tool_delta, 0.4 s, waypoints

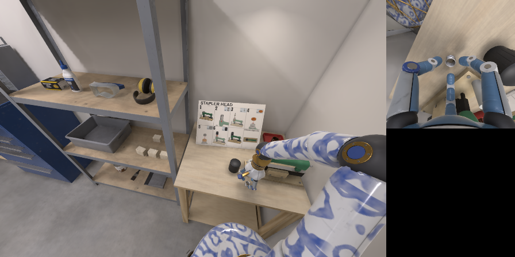R 293 691 354, 0 100 0, 8 0 100, 39, tips 0 -28 147, 24 13 146, -23 14 147. Head 18 42. Camera 732, 0 67 74, 100 0 0

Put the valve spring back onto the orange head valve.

R500500524500500500497t500501500i499500501m501499500
